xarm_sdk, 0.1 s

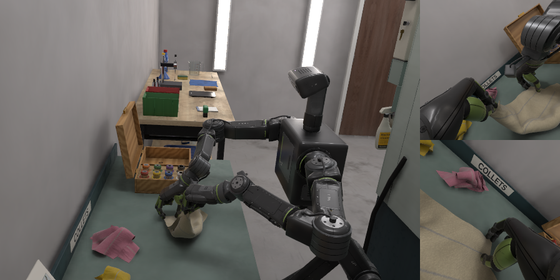R 521 39 21, -2 -1 -100, 100 0 -2, 33, tips 15 23 125, 23 71 125, 6 71 125, -10 41 66, -22 39 59. L 458 209 145, 36 -22 -91, -86 30 -41, 0, tips 15 -43 124, 23 -46 124, 7 -49 126, -10 -43 56, -22 -42 51. Base. Camera 484 1286 792, -7 -93 -35, -100 5 7
right.set_servo_cartesian([521.2, 39.4, 20.5, -178.7, 0.5, 90.3])
right.set_gripper_position(296)
right.move_thumb(14.5, 22.6, 124.6)
right.move_index(23.5, 70.8, 125.2)
right.move_middle(6.2, 71.2, 125.1)
right.move_ring(-9.9, 40.5, 66.3)
right.move_little(-21.5, 39.2, 59.4)
left.set_servo_cartesian([457.8, 209.3, 145.5, -155.4, -4.7, -111.3])
left.set_gripper_position(0)
left.move_thumb(14.6, -43.5, 123.8)
left.move_index(23.1, -45.5, 124.1)
left.move_middle(6.6, -48.7, 125.9)
left.move_ring(-10.0, -43.1, 55.7)
left.move_little(-22.0, -42.2, 50.7)
base.move(0.0, 0.0, 0.0)

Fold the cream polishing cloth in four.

right.set_servo_cartesian([521.1, 39.8, 13.4, -178.6, 0.6, 90.3])
right.move_thumb(14.7, 22.5, 124.5)
right.move_index(23.5, 70.9, 125.2)
right.move_middle(6.2, 71.3, 125.0)
right.move_ring(-9.9, 40.6, 66.6)
right.move_little(-21.1, 39.3, 59.0)
left.set_servo_cartesian([457.9, 209.1, 145.5, -155.4, -4.7, -111.3])
left.move_thumb(19.5, -74.1, 107.9)
left.move_index(18.3, -32.3, 117.6)
left.move_middle(4.3, -31.6, 115.1)
left.move_ring(-10.2, -43.4, 55.6)
left.move_little(-21.7, -42.1, 50.6)
